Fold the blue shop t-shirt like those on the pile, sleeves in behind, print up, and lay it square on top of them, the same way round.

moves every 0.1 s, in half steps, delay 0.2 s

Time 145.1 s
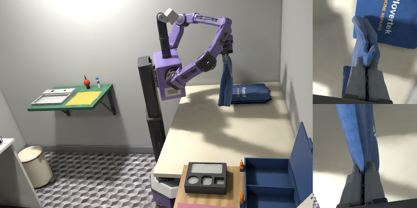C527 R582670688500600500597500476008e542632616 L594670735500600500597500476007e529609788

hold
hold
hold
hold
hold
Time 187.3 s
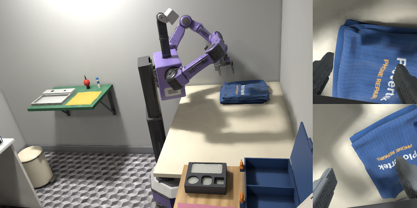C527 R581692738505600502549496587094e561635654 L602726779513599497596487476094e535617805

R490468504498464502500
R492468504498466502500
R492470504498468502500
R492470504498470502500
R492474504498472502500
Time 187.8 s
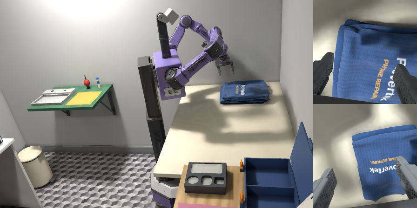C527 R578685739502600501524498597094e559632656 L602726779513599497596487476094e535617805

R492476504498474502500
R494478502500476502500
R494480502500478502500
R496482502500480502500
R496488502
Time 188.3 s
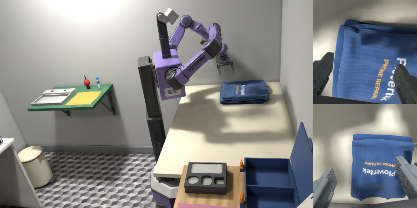C527 R577679739501600500501500600094e557629658 L602726779513599497596487476094e535617805

R498494500498494500500
hold
hold
hold
B497500500
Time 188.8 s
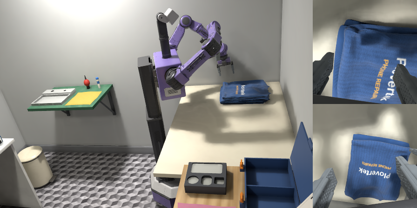C527 R576676740500600500490500599094e557628658 L602726779513599497596487476094e535617805

B487500500
B472500500
B458500500
L488492500 B447500500
B440500501
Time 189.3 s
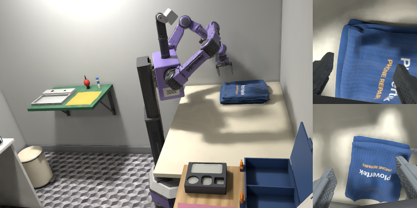C527 R573676740499600500490500599094e551628658 L598727779512599497596487476094e530617805

B438500501
B440500500
B446500500
B456500500
B469500500
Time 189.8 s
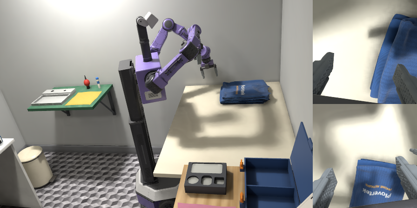C527 R540675738500600500490500599094e521628657 L566726778513599497596487476094e500617803

B484500500
hold
hold
hold
hold
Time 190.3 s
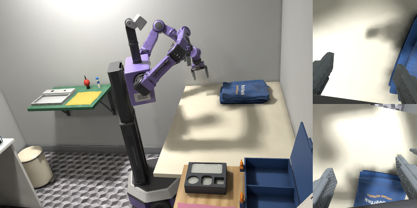C527 R525675737500600500490500599094e507628656 L551726777514599497596486476094e485617803

hold
hold
hold
hold
hold
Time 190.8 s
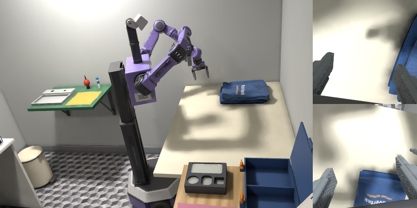C527 R526675737500600500490500599094e507628656 L552726777513599497596487476094e486617803

hold
hold
hold
hold
hold
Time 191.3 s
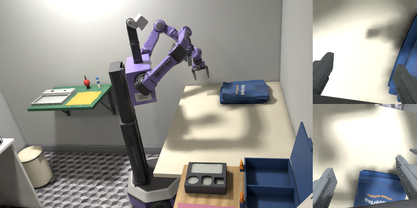C527 R526676737500600500490500599094e507628656 L552726777513599497596487476094e486617803

hold
hold
hold
hold
hold
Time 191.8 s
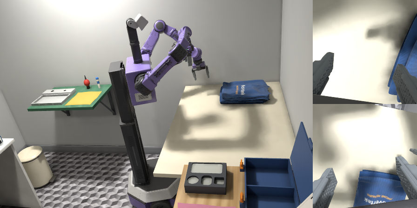C527 R527676737500600500490500599094e507628656 L552726777513599497596487476094e486617803

hold
hold
hold
hold
hold
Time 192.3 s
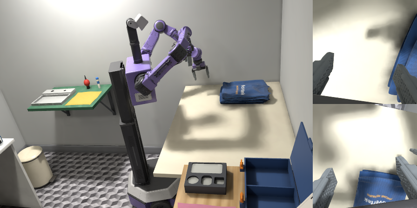C527 R527676737500600500490500599094e507628656 L552726777513599497596487476094e486617803

done
